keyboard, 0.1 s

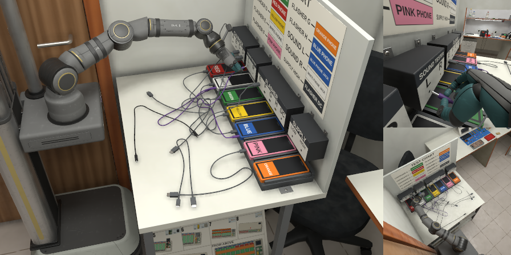R 180 846 1329, 65 75 11, 16 2 -99, 0, tips 14 29 91, 16 45 92, 6 37 55. Base. Camera 1760, -1 65 76, 100 1 0

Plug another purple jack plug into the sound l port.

-
